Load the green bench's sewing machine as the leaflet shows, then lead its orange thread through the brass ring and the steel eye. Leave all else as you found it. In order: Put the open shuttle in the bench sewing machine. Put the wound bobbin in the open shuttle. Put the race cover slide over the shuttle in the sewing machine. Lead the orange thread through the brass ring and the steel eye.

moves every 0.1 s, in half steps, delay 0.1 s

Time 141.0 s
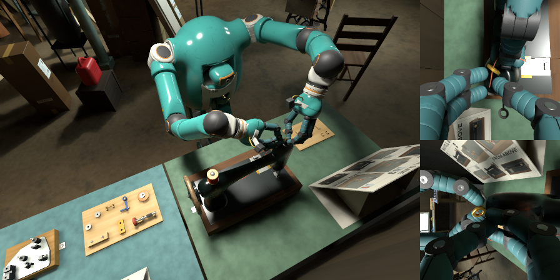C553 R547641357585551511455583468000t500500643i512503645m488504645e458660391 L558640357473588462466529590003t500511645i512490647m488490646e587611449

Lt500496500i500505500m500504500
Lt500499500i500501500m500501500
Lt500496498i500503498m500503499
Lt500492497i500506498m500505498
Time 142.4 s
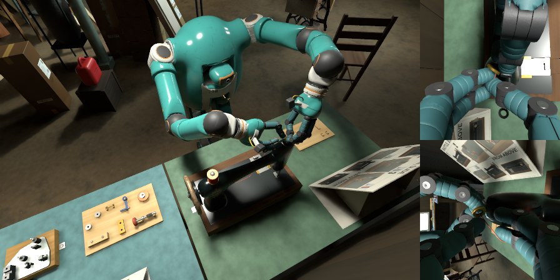C553 R547641357585551511455583468011t500485645i512513646m488513646e458660391 L558640357473588462466529590000t500503645i512497646m488495646e587611449

hold
hold
hold
hold
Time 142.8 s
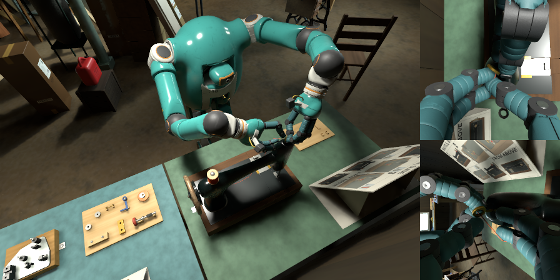C553 R547641357585551511455583468013t500484645i512514647m488514646e458660391 L558640357473588462466529590000t500503645i512497646m488495646e587611449

hold
hold
hold
R496498500
R491496499
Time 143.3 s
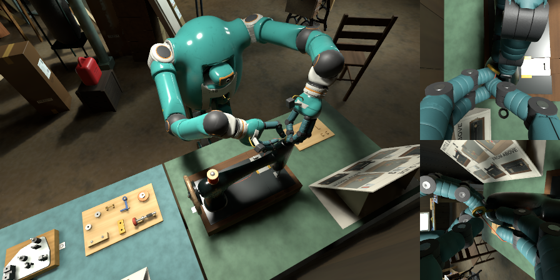C553 R547641357585551511455583468013t500484645i512514647m488514646e458660391 L558640357473588462466529590000t500503645i512497646m488495646e587611449

R482492498
R474488500
R468482506 L503498499
R468476513 L506498499
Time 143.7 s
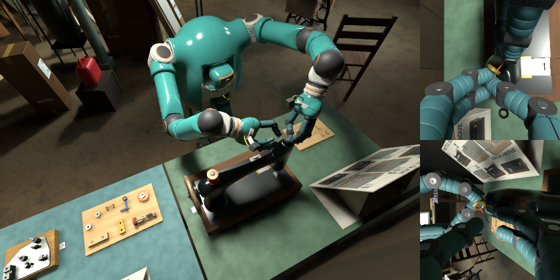C553 R543639357585551511454583468013t500484645i512514647m488514646e456659391 L558640356473588462466529590000t500503645i512497646m488495646e587611449

R478470524490494501500 L513494499
R493466536474484507500 L520492499
R505466541462478511500 L528488501t500498499m500503499
R508470539456476512500 L534488506
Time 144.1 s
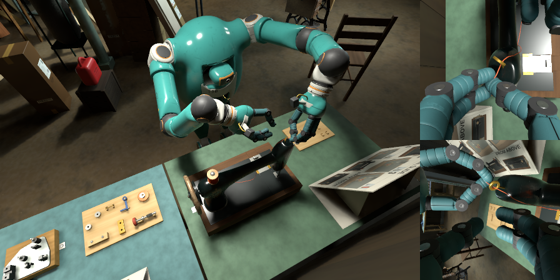C553 R539632363583555510455577454013t500484645i512514647m488514646e454657389 L561638356473588462467528590000t500503645i512497646m488495646e587610449

R510476533454474513500 L540488512
R513478528454474513500 L541488517t500497499i500502499
R517482525455474514500 L545488519e526490522
R521486523455474514500 L547488523498498499500e530490527
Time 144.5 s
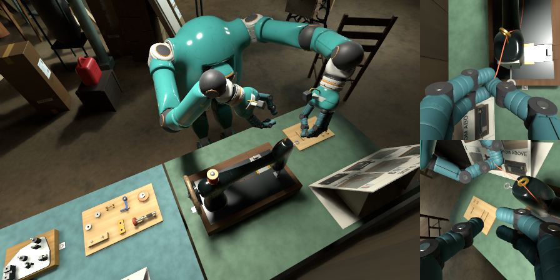C553 R542627370575566504460551423013t500484645i512514647m488514646e456648388 L570635359473588462466529590000t500503645i512497646m488495646e590610451

R525490521455474514500 L547486528497498498500m500504499e537496531
R526490519455474514500 L544484531495496497500
R528500516456474517500 L548494533496494495500t500496498i500503499
R529496514456474517500 L546486536493494493500
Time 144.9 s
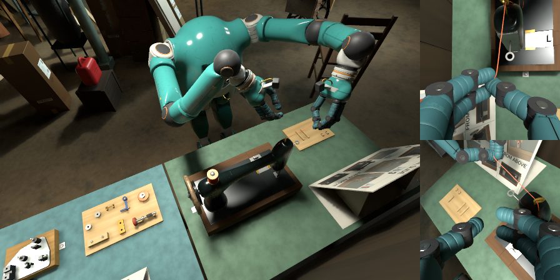C553 R547626374567574494474517405013t500484645i512514647m488514646e460640387 L580633365475588459465531588000t500503645i512498646m488495646e598608458

R528498511456476517500 L545486541491492492500m500504498
R530502509456476517500 L545488541491492492500
R531502511457476520500 L545486541491492492500
R531502508457476520500 L545486541491492492500t500495498m500504498
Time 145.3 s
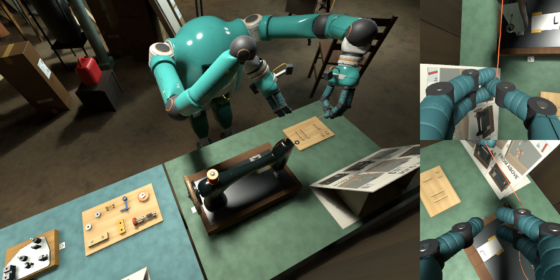C553 R553625376559578480493481402013t500484645i512514647m488514646e465633388 L591630374483586451462540583000t500503645i512498646m488496646e608608469

R531502508457476520500 L545488541491492492500i500503499e532492561
R533504507457478522500 L545488541491490492500
R535504508457478522500 L544488543490490494500m500505498
R538504510456478524500 L547488542488492492500i500504498
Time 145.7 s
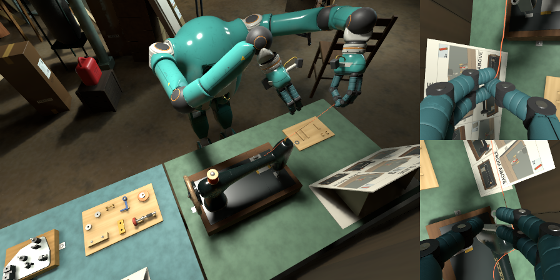C553 R560626377551578464515450415013t500484645i512515647m488514646e471626390 L601627383492583444459548577000t500503645i512498646m488495646e615607482

R543506511458480525500 L545488541489492491500t500495497
R547506511458480525500 L545488541491492492500
R546506510465484521500 L539490535493492493500t500494497
R541504510481492511500 L530492527494494494500m500506498
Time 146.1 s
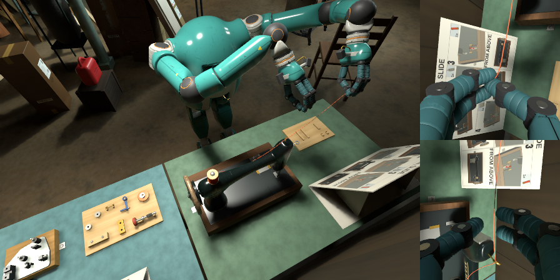C553 R570627379543573447539432438013t500484645i512515647m488514646e479620395 L611624392501578438458557571000t500503644i512498646m488495646e620607495

R529502507 L518496516498496496500i500504498
L507498507498498499500
R501500498500500500500
hold
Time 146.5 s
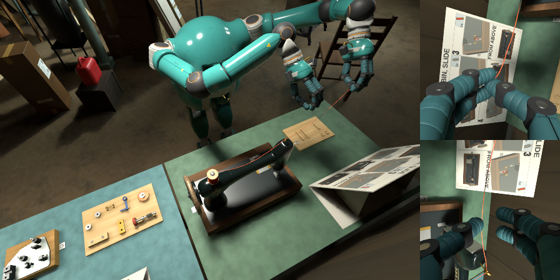C553 R575628380542571444542430442013t500484645i512515647m488514646e485618399 L614624395504577436457559568000t500503644i512498646m488496646e622607501

hold
hold
hold
hold
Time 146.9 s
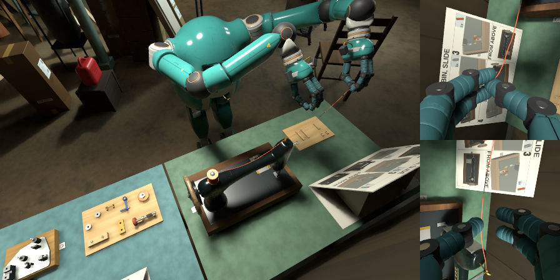C553 R575628380542571444542430443013t500484645i512515647m488514646e485618399 L614624395504577436457559568000t500503644i512498646m488496646e622608501

hold
hold
hold
R504508498503500495500
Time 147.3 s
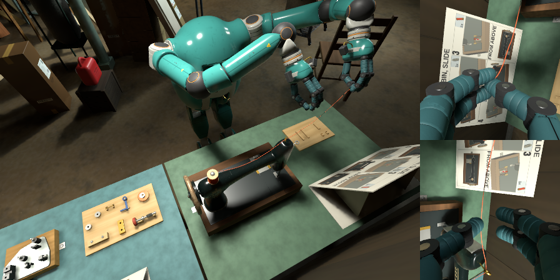C553 R575628380542571444542430443013t500484645i512515647m488514646e485618399 L614624395504577436457559568000t500503644i512498646m488496646e622607501

R508518495506502487500
R511528490510502480500
R514532490514502478500
R515532488512502481500e486532489
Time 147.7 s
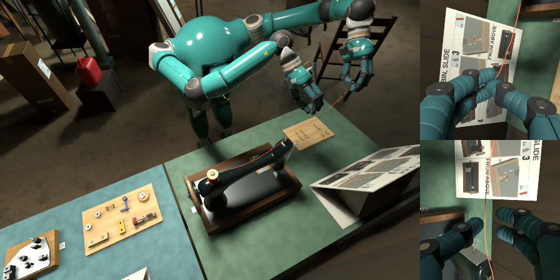C553 R577632379549570448534430438013t500484645i512515647m488514646e483622397 L614624395504577436457559568000t500503644i512498646m488496646e622608501

R516528489506502487500
R515524488503500492500
R515520488
R511514490
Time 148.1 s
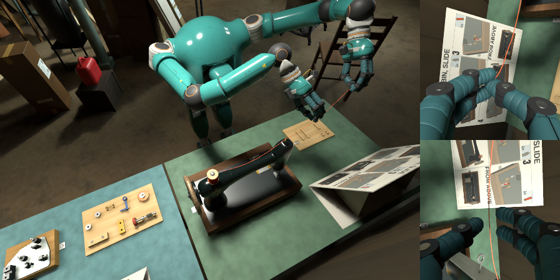C553 R580638376554568450528430434013t500484645i512515647m488514646e481628396 L614624395504577436457559568000t500503644i512498646m488496646e622607501

R507510493
hold
R501502498
hold
hold
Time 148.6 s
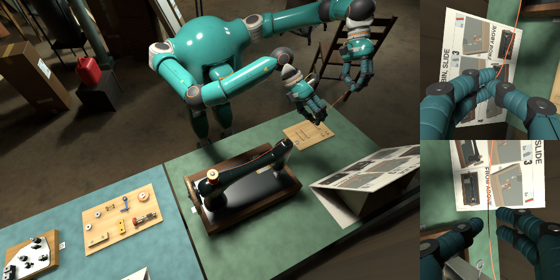C553 R582640375554568450528430434013t500484645i512515647m488514646e482629396 L614624395504577436457559568000t500503644i512498646m488496646e622607501

hold
Rt500503500i500496500m500497500
Rt500504500i500495500m500496500
Ri500495500
Rt500504500i500494499m500496500
Rt500504501i500495500m500496501
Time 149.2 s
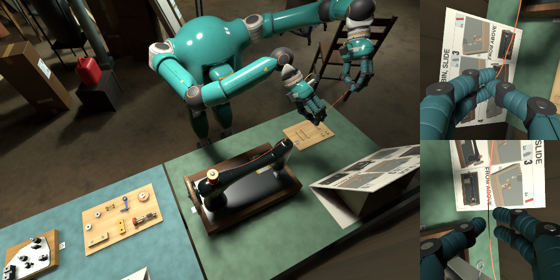C553 R582640375554568450528430434006t500488645i512511647m488511646e482629396 L614624395504577436457559568000t500503644i512498646m488496646e622607501

Rt500504500i500495500m500496500
Rt500505500m500495500
Rt500503499i500498499m500497499
Rt500506497i500496498m500495498
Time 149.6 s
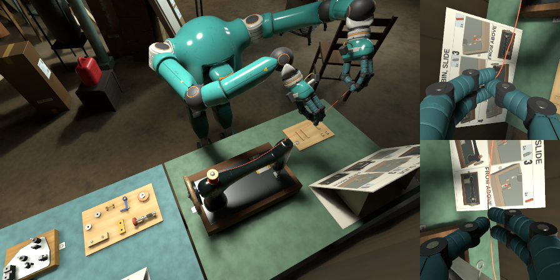C553 R582640375554568450528430434000t500493645i512505647m488506647e482629396 L614624395504577436457559568000t500503644i512498646m488496646e622607501

Rt500508496i500493497m500493497
hold
Rm500495498
hold
R500498500 L500502500
R497494498 L498510499498504499500
R493486493501500503500 L497518498496508500500
R489478488500500504500 L492530495491514499500
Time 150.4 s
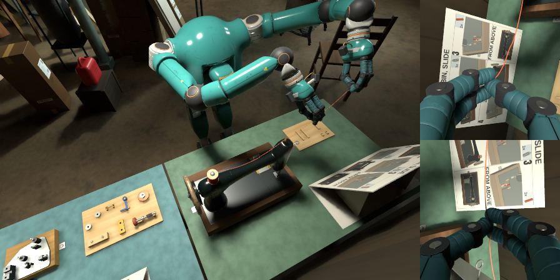C553 R581639375554568450528430434000t500495644i512503646m488503645e482629396 L614625395504576435458560568000t500503644i512498646m488496646e622608501

R485474486497500505500 L487536491488518500500
R485472486496500507500 L481540488490520501500
R484470485496500507500 L478538483488520500500e505516508
R484470485497500505500 L472538480488520500500
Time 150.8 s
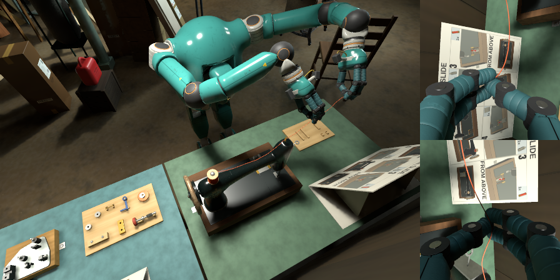C553 R579634372552569449531430436000t500495644i512503646m488503645e481625396 L611632393495572430467565569000t500503644i512498646m488496646e624612504

R484470485497500505500 L468534479488520500500
R484472485497500505500 L463534476488520500500
R485470483497498505500 L461530472488518500500
R486470484497498505500 L457526470490518501500
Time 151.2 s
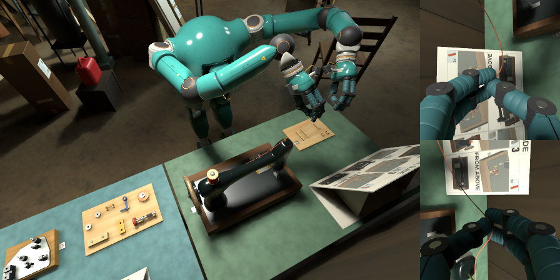C553 R575627368549570447533429438000t500495644i512503646m488503645e480620396 L604640388485565426478571567000t500503644i512498646m488496646e624617503

R484470485497500505500 L454522468491520499500
R484470485497500505500 L452520464489520498500
R484470485497500505500 L447516461488520500500
R484472485497500505500 L444512462488520500500e491518459
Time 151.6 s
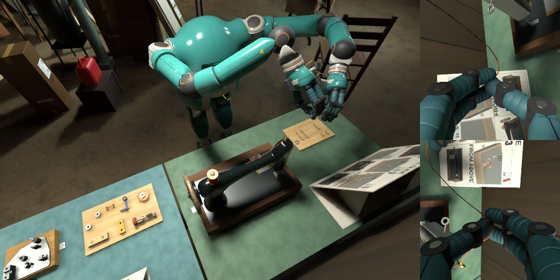C553 R571620365546570446537429440000t500495644i512503646m488503645e479615396 L593645380474560424488576564000t500503644i512499646m488496646e624623497

R484470485496500507500 L441508459488518500500
R484470485496500507500 L438500456488518500500
R485470486497500505500 L440498457490518501500
R489478488498500503500 L452496464493516500500
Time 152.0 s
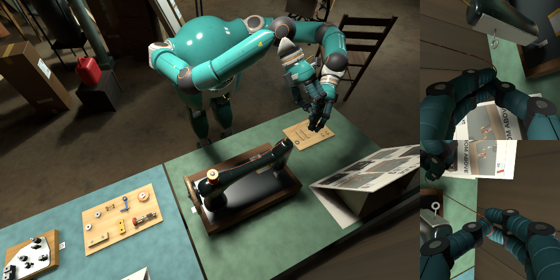C553 R568614361543571444540429442000t500495644i512503646m488503645e479611397 L580646371462553424498581558000t500503644i512499646m488496646e621627487

R492484490498500503500 L465494473493510500500
R496490495 L481496485496504500500
hold
hold
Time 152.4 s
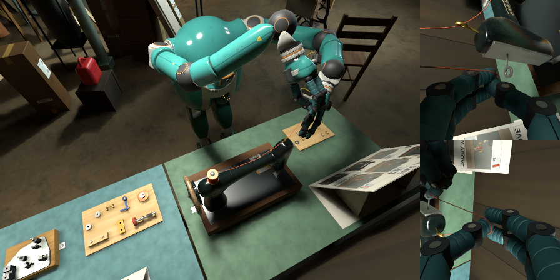C553 R566610359541571443542429443000t500495644i512503646m488503645e478608398 L572645365456550425502584555000t500503644i512499646m488496646e618630479

hold
L500500500
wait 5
L500498500
L500494500
L500490500
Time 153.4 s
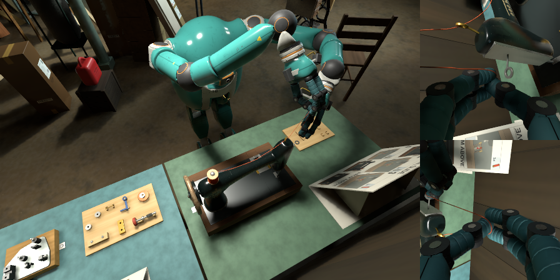C553 R566610359541571443542429443000t500495644i512503646m488503645e478608398 L571645365456550425502584555000t500503644i512499646m488496646e618630479

L500490500
L500492500
L500494500
hold
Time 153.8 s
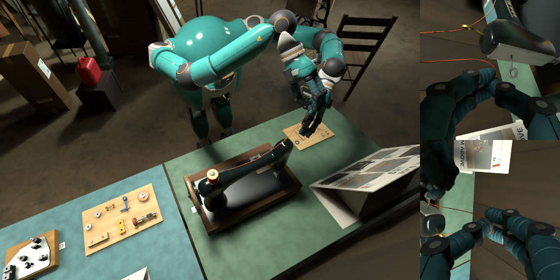C553 R566610359541571443542429443000t500495644i512503646m488503645e478608398 L571643365456550425502584555000t500503644i512499646m488496646e618629479

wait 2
Lt500495498i500503499m500504498
L500500500t500503500i500495500m500497499
Lt500512501i500487501m500490500
Lt500515501i500485501m500488500
Lm500490501
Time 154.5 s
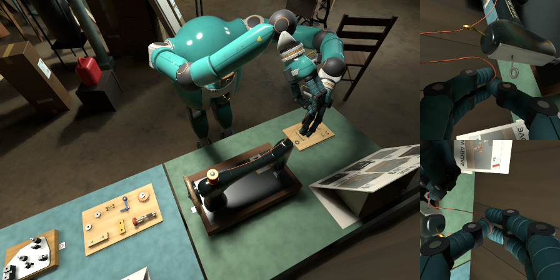C553 R566610359541571443542429443000t500495644i512503646m488503645e478608398 L571643365456550425502584555000t500506644i512495646m488493646e618629479

hold
hold
hold
hold
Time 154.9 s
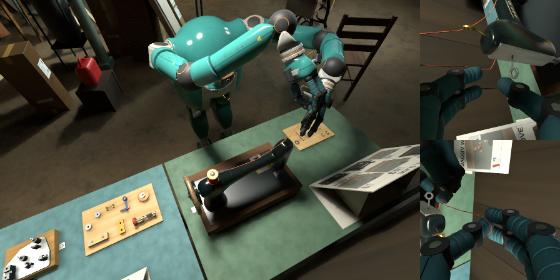C553 R566610359541571443542429443000t500495644i512503646m488503645e478608398 L571643365456550425502584555017t500518645i512483647m488484647e618629479

hold
hold
hold
hold
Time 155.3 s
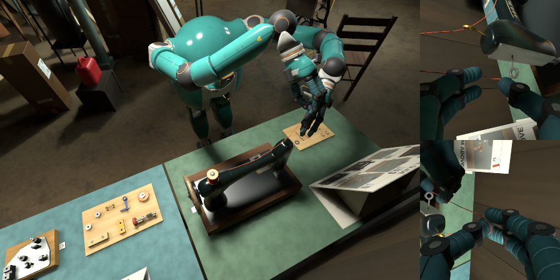C553 R566610359541571443542429443000t500495644i512503646m488503645e478608398 L571643365456550425502584555017t500518645i512483647m488483647e618629479

hold
L502498504
L505494508
L509492513493508493500
L511490516481522478500
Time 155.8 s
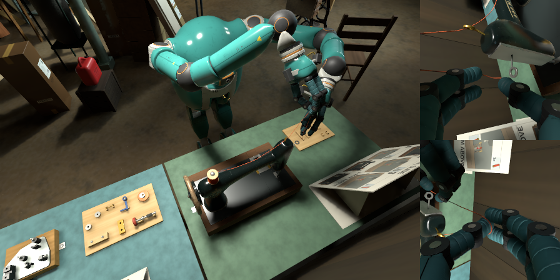C553 R566610359541571443542429443000t500495644i512503646m488503645e478608398 L572642366456550425502584555017t500518645i512483647m488483647e618629480

L512490515471532464500e507512514
L510492511462538456500e505518510
L506494509456540450500
L506498509453540448500
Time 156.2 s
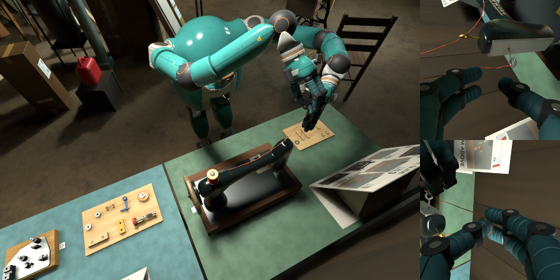C553 R566610359541571443542429443000t500495644i512503646m488503645e478608398 L574640369451546426533589533018t500518645i512483647m488483647e620632483

L506496509450538449500
L507496507447534449500
L505494508445532448500e501532510
L501494506444528447500e500530507
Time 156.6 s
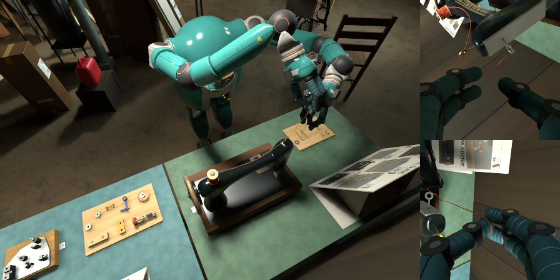C553 R566610359541571443542429443000t500495644i512503646m488503645e478608398 L575639371445538425568572486018t500518645i512483647m488483647e620640485

L500494500444524447500
L496498495445520445500
L494496491452516453500
L494498491467510467500
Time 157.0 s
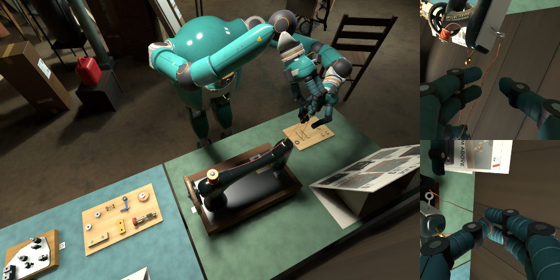C553 R566610359541571443542429443000t500495644i512503646m488503645e478608398 L575638371443528423582526449018t500518645i512483647m488483647e619647485

L494500494480504483500
L498500499491500492500
hold
hold
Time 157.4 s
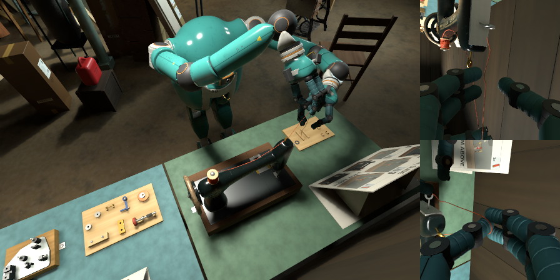C553 R566610359541571443542429443000t500495644i512503646m488503645e478608398 L574637370444524421582503443018t500518645i512483647m488483647e618651485

hold
hold
hold
L494504494
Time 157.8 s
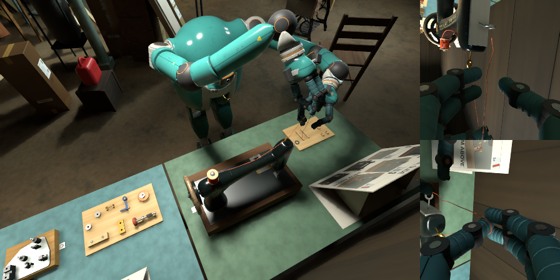C553 R566610359541571443542429443000t500495644i512503646m488503645e478608398 L574637370444524421582503443018t500518645i512483647m488483647e618651485

L489508488e495498490
L483510482502502501500e494498484
L481510478
L481512478
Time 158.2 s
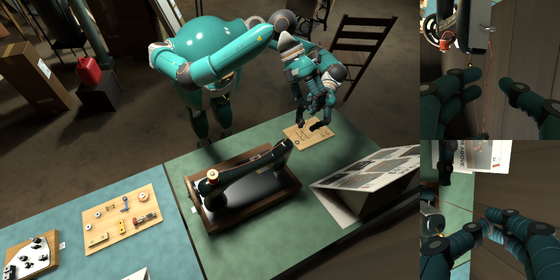C553 R566610359541571443542429443000t500495644i512503646m488503645e478608398 L571638367443524421581503442018t500518645i512483647m488483647e617650483

L486506481
L490506486
L492504490
hold
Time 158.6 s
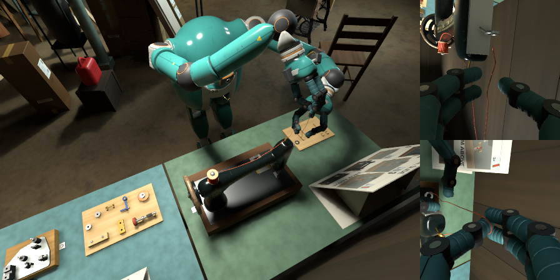C553 R566610359541571443542429443000t500495644i512503646m488503645e478608398 L568641363443524422581504442018t500518645i512483647m488483647e615651478

hold
hold
Lt500495500i500505500m500505500
hold
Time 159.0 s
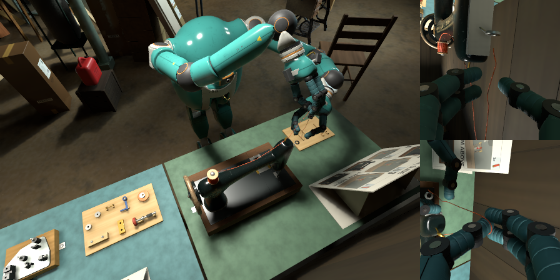C553 R566610359541571443542429443000t500495644i512503646m488503645e478608398 L567641363443524422581504442018t500518645i512483647m488483647e615651478

Lt500495500i500505500m500505500
Lt500495500i500505500m500505500
Lt500495500i500505500m500505500
Lt500495500i500505500m500505500
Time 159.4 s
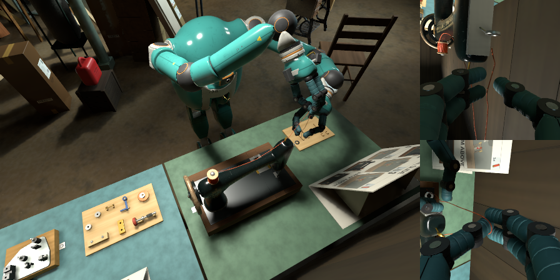C553 R566610359541571443542429443000t500495644i512503646m488503645e478608398 L567641363443524422581504442006t500512645i512489647m488489647e615651478

Lt500495500i500505500m500505500
Lt500498499i500502499m500502499
Lt500495498i500505498m500505498
Lt500492496i500507497m500507497
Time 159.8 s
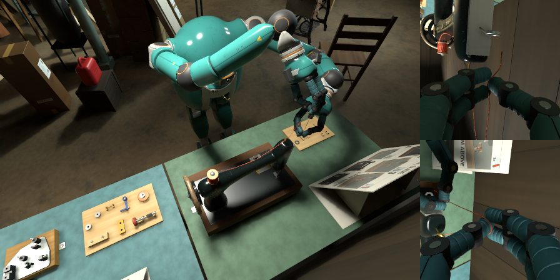C553 R566610359541571443542429443000t500495644i512503646m488503645e478608398 L567641363443524422581504442000t500506645i512494647m488494647e615651478

hold
hold
hold
hold
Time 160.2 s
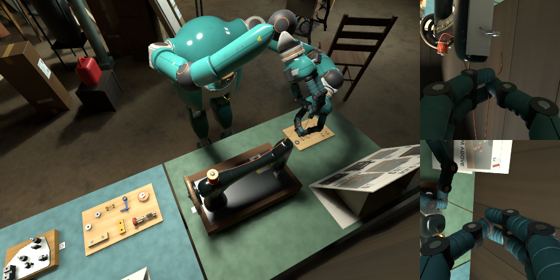C553 R566610359541571443542429443000t500495644i512503646m488503645e478608398 L568641363443524422581504442000t500504644i512497645m488496646e615651478

hold
L500500500499500502500
L500502500496500507500
R499502502 L502504501490500512500
L502506501484498521500
R499502502 L501506503480498528500
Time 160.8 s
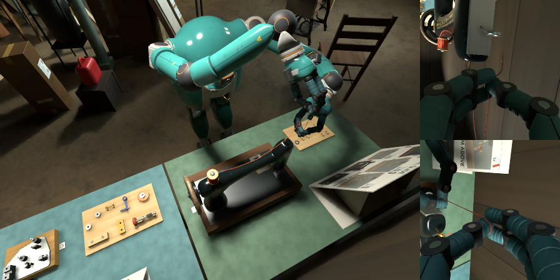C553 R566610359542571443542429443000t500495644i512503646m488503645e478608397 L567641363442519421581505442000t500504644i512498645m488496646e614655479

R499502502 L502508504476500530500
R499504502 L503508502476500530500
R499504502 L502510501476498530500
R499502502 L501508503476498530500
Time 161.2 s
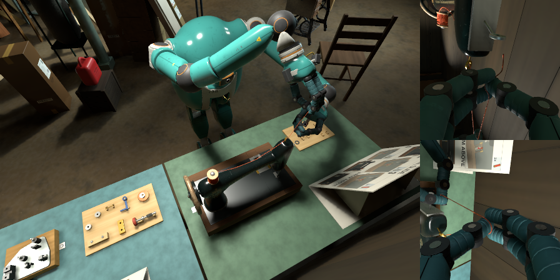C553 R566611360541571443542429443000t500496644i512503646m488503645e478609397 L567642363441493420579513440000t500503644i512498645m488497645e607672480

R498502503 L501510503476500530500e429572492
R500502504 L500510500477500528500
L500508500482498524500
L499506502486498517500
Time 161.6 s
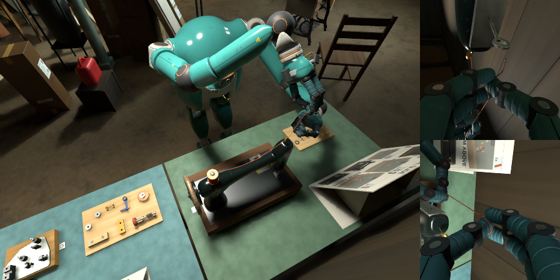C553 R565611360541571443542429443000t500496644i512503646m488503645e478609397 L567642364445466424575519437000t500503644i512498645m488497645e592688479

hold
R500500500
hold
hold
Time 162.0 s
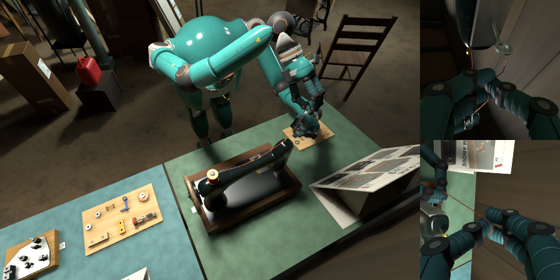C553 R565612360541571443542429443000t500496644i512503646m488503645e478609397 L567643364449457426574521437000t500503644i512498645m488497645e585693478

hold
hold
hold
hold
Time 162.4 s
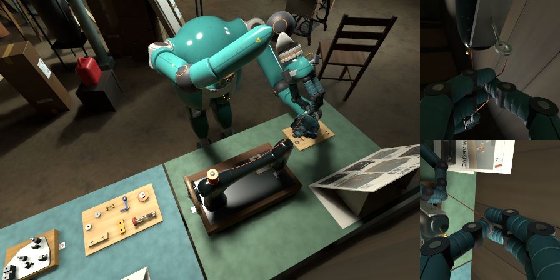C553 R565612360541571443542429443000t500496644i512503646m488503645e478609397 L567643364449457426574521437000t500503644i512498645m488497645e585693478

hold
hold
hold
hold
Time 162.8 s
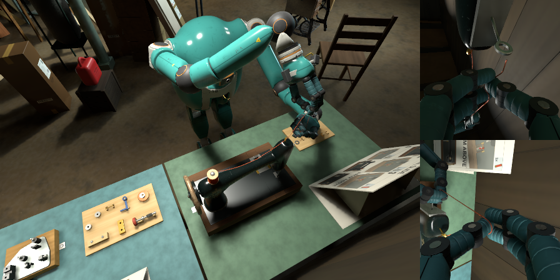C553 R565612360541571443542429443000t500496644i512503646m488503645e478609397 L567643364449457426574521437000t500503644i512498645m488497645e585693478

hold
R497498501 L498500499
R493498500 L494498498
R491496499 L491496499
R493496500 L491496499
L496496500
